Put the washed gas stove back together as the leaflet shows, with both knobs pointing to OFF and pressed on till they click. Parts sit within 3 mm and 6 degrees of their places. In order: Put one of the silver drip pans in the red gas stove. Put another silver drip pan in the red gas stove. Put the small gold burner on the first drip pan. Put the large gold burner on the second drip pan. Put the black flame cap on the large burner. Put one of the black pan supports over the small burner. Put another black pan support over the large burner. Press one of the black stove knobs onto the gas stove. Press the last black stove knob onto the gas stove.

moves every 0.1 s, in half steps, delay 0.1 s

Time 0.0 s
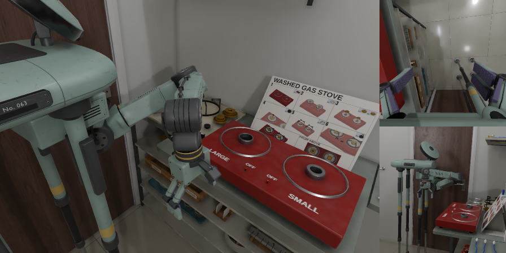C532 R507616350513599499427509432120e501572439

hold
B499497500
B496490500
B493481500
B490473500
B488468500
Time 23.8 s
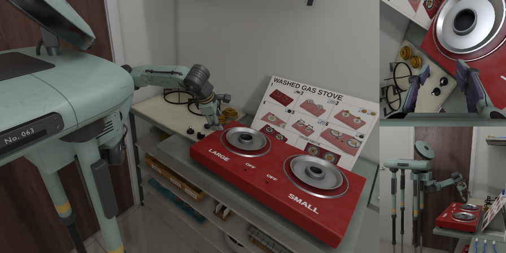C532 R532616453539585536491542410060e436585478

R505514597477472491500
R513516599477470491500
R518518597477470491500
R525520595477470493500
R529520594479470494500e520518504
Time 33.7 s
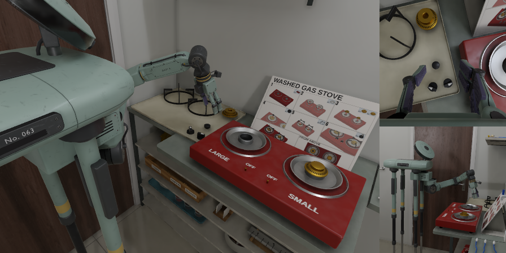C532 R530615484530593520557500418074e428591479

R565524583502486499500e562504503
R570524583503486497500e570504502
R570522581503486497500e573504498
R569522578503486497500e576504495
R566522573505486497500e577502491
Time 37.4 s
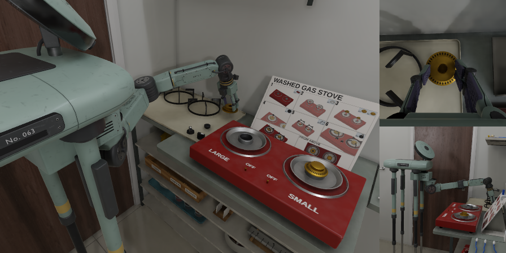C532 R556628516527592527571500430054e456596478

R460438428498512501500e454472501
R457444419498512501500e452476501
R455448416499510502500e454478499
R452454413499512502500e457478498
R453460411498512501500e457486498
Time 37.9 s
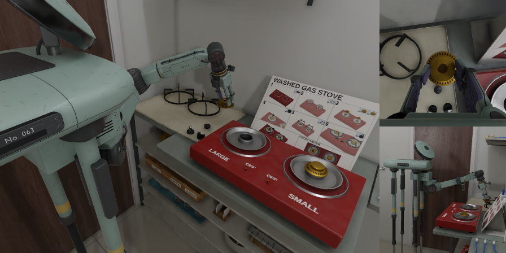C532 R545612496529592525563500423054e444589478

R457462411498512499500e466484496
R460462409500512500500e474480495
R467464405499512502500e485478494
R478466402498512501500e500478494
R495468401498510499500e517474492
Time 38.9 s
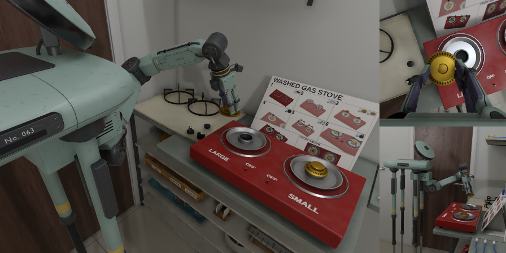C532 R545597447533593517545501411054e447576474

R574540453501512498500e568510488
R556558464501510498500e547522495
R533558478501508498500e524526503
R510544493501506498500
R501524498
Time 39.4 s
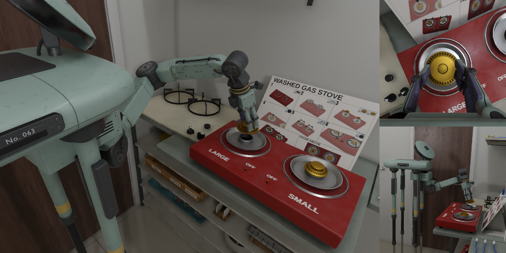C532 R560610437535593514537501407054e463579472

R500508500
hold
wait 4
R498498501
hold
hold
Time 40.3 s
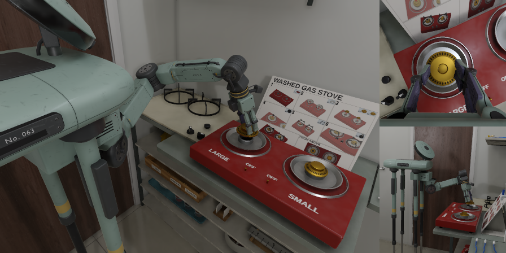C532 R560612437536592514536500407054e463581473

hold
R501512498
R501526498501500498500
R500530500
R500528500
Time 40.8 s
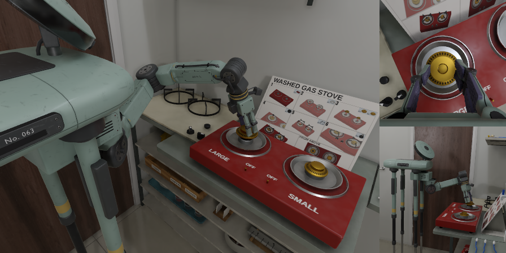C532 R560615437536592514536500407054e463583473

R500514500
R500504500
hold
hold
R500500500500500500518
R500502500
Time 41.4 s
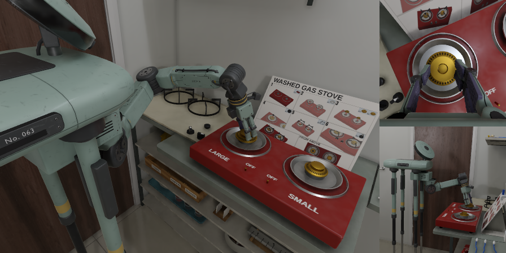C532 R560619437536592514536500407054e463585474

hold
R500496500
R498478501
R493462509498498501478e493478496
R480454532495492503500
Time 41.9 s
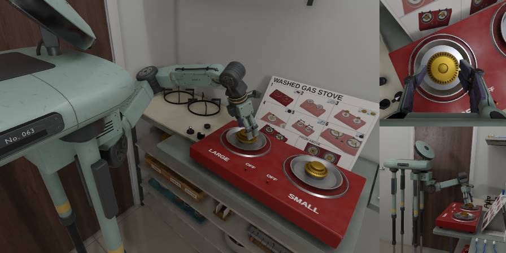C532 R559616437536592514536500407072e463584474

R463456556495486503500
R452478572494482505500
R448502581494482507500e440508514
R447520583493480509500e442512513
R448528579493480510500e451518511
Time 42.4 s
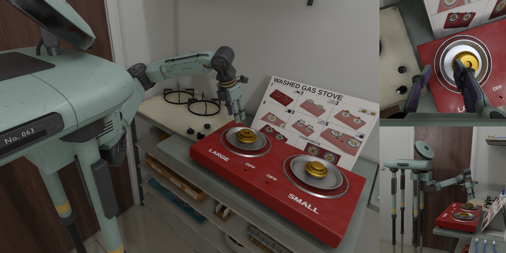C532 R548610455530594514549497413050e451582476

R448532579493482510500e454520510
R448536579492482512500e456522508
R449542577492480514500e465522507
R452544574494480515500e470516504
R453548570494480515500e474514503
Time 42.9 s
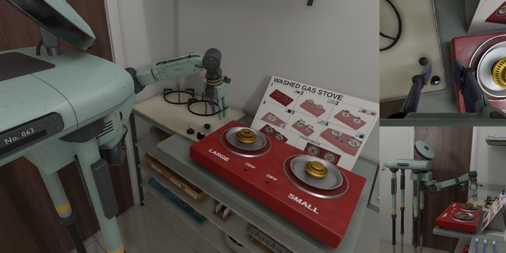C532 R534620476517598510564497424050e439588479

R458550561492482514500
R473546542493486510500
R488538521496492507500
R494520507501496504500
R498506501501498502500
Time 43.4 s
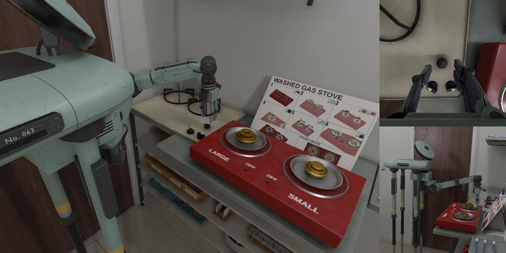C532 R527632488507600506574499432050e435594480

hold
hold
R501518498
R500538500
R502546501e495520503
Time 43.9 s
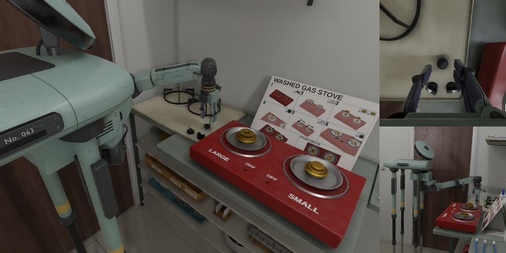C532 R526635487506600507574500433050e435594480

R502540501500500500470e498512501
R500524500
R500510500
R500502500
hold
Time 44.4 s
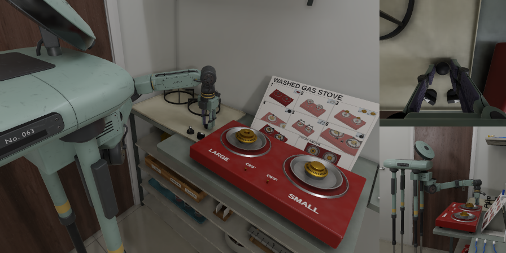C532 R527642488506600507574500433031e434598480

hold
R501480498
R504456493501504498500
R517434478506510495500
R528424462509516492500e516460494
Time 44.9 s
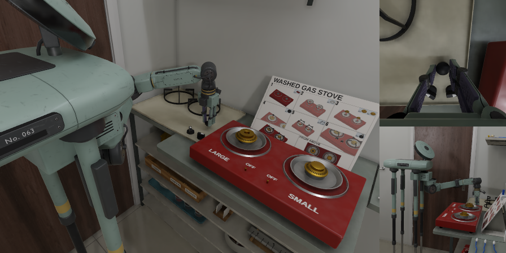C532 R527636487507599507573500431030e435596480

R538426447509518490500e525458493
R545436436509518492500e538464492
R550446429506518493500e548468491
R553450424504520495500e551470490
R554456422501520498500e562472487
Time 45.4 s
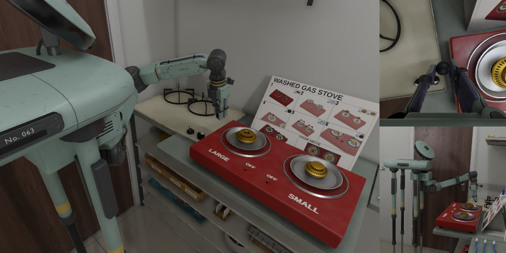C532 R539618470516598513560501420030e443586478

R554462420498518501500e570474483
R556466420496518505500e578476477
R554470420496518507500e581478471
R557474417493520509500e585480466
R551486425493518510500e579482464
